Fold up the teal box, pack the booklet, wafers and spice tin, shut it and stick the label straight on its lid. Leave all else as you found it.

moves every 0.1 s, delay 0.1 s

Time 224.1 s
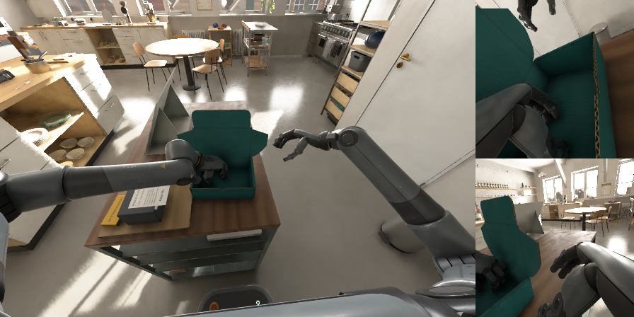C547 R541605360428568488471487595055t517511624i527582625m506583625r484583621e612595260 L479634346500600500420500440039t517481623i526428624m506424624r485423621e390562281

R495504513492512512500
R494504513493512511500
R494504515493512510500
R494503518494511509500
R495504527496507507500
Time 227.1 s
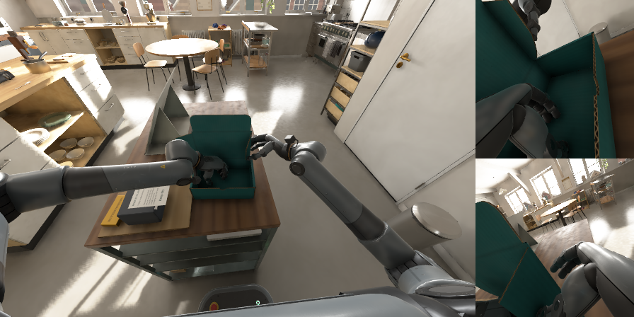C547 R510606361412547500500500600060t516506623i527582625m506583625r484583621e597610262 L479634346500600501420500440039t517481623i526427624m506424624r485424621e390562281

R492502504t502501500
hold
Rt501503500
Rt501503500
Rt500501500i500497500m500497500r500497500
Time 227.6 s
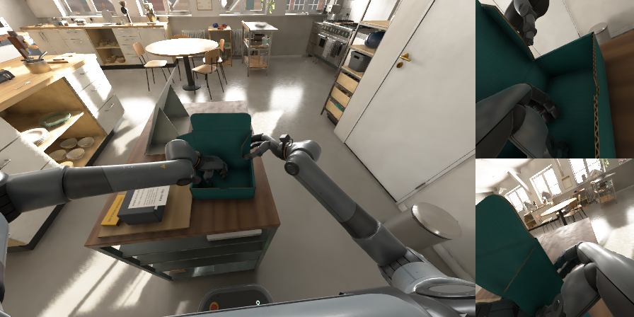C547 R508606361412547499500501600059t517507623i527582625m506583625r484583621e596610263 L479634346500600501420500440039t517481623i526427624m506424624r485423621e390562281

R498501504i500495500m500495500r500495500
R497501504m500495500r500495500
R496501504t500501500i500495500m500495500r500495500
R495501504500499500500i500495500m500495500r500495500
R495501505i499494500m500495500r500495500
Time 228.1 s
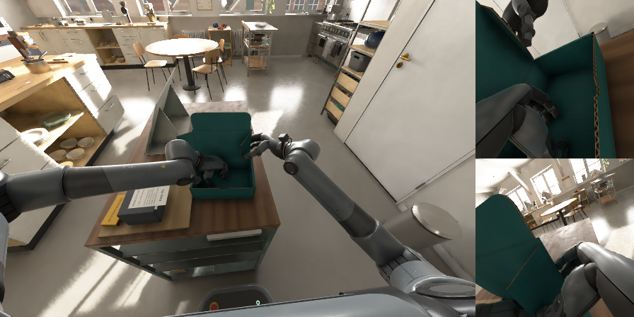C547 R507606362412547499499500600051t517508623i526575625m506575625r485576621e595610264 L479634346500600501420500440039t517481623i526427624m506424624r485423621e390562281

R495501505i499494500m500495500r500495500
R495501504i499494500m500495500r500495500
R495501504i499494500m500495500r500494500
R496502503i499494500m500495500r500494500
R496502503i499494500m500495500r501494500
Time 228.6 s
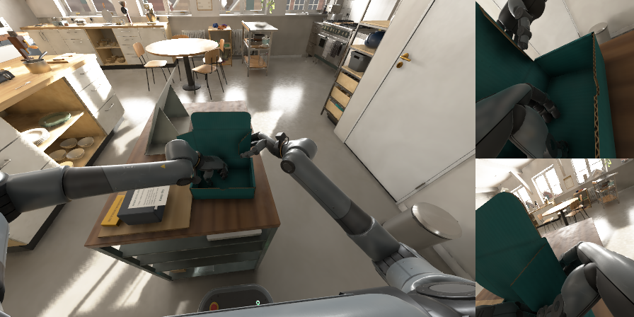C547 R505606363412547499499500600043t516508623i525566625m506568625r486567621e594611266 L479634346500600500420500440039t517481623i526427624m506424624r485423621e390562281

R496502503i499494500m500495500r501494500
R496502503i499494500m500495500r501494500
R496502503i499493500m500495500r501494500
R496503503i499493500m500495500r501494500
R496503503i500498499m500495500r501494500
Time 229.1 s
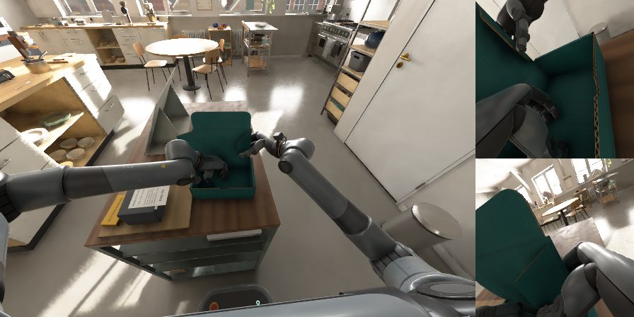C547 R503606363412547499499500600035t516508623i524557626m506560625r486558621e593611266 L479634346500600500420500440039t517481623i526427624m506424624r485423621e390562281

Rm500495500r501494499
R497502503m500494499r500500499
R496502503m500494500
Rt501515500i500496499m500499499r500498499
R497502502t501523498i499491497m500498498r500498499
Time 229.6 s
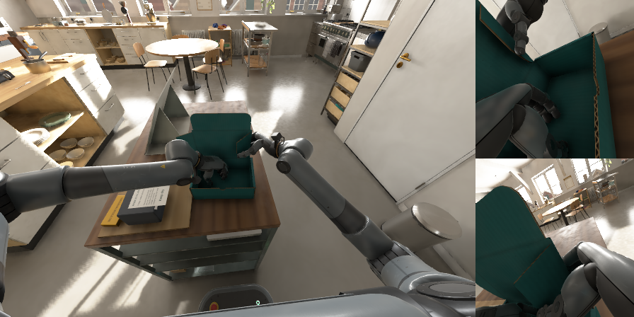C547 R502606363412547499499500600029t517510623i524556624m506554625r487556621e592612267 L479634346500600501420500440039t517481623i526427624m506424624r485423621e390562280

Rt502527496i499489496m500495496
R498502503t501518497i499491496m500493496r500496499
Rt501514497i499489497m500490497r500497499
Ri499488497m500489497r500499500
Rt501513497i499487496m500489497
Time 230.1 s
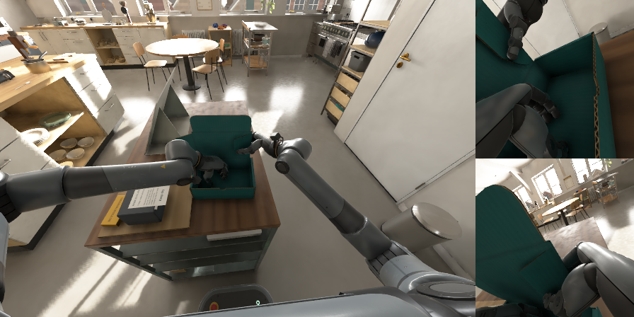C547 R502606363412547499499500600005t517527622i524547623m506549624r487553620e591612267 L479634346500600501420500440039t517481623i526427624m506424624r485423621e390562281

Ri499488495m500489496
Rt501515496
hold
Rt501512497i499492497m500493497
R499503501t500504499i500497499m500498499
R499503500t500499500i500501500m500501500r500501500
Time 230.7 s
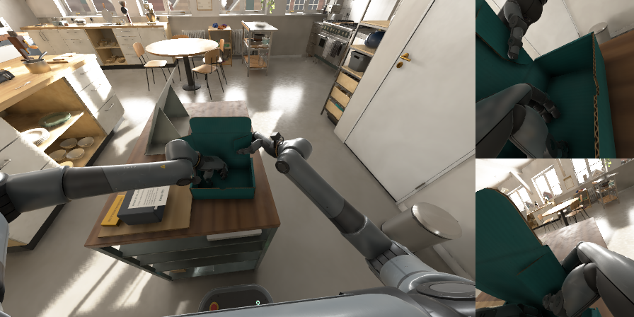C547 R502606363412547499499500600005t516526623i523546623m506548625r487553620e592612267 L479634346500600501420500440039t517481623i526427624m506424624r485423621e390562280

R499503500i500503500m500501500r500502500
R500503500t500499500i500504500m500502500r500503500
R501502500t501499500i500505501m500503500r500503500
R501502499t501496499i501512501m500508499r499507500
R502502499t501491500i502525499m500517499r499509500
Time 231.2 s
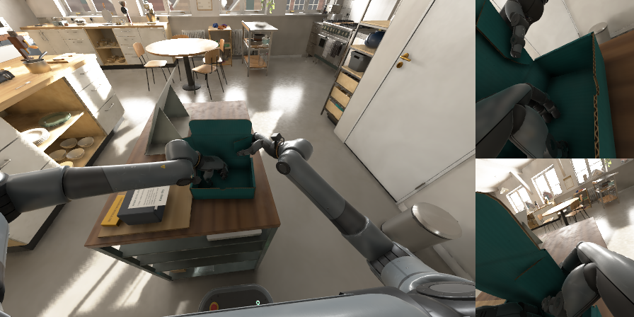C547 R502606362412547499499500600015t516521623i524550625m506554625r486558620e592612266 L479634346500600501420500440039t517481623i526427624m506424624r485423621e390562281

R503502499t501486500i503530496m500529500r499514501
R504502500t501480500i503530496m500530497r499516501
R505502500t501481499i502517501m500517499r499513501
R506502500t501486499i500505503m500504500r499512500
R507502500t500496500
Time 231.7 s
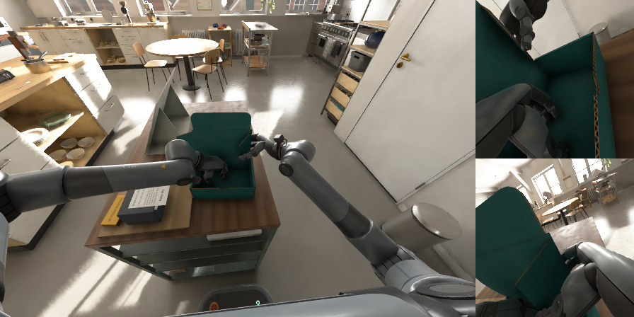C547 R505606361412547499499500600073t517496622i527586624m506585623r485578621e594611264 L479634346500600501420500440039t517481623i526427624m506423624r485423621e390562281

R507502500t500505501
R509501500t500508501r500502500
R512501501t500508501i500499500
R515502503
R517502504t499504500
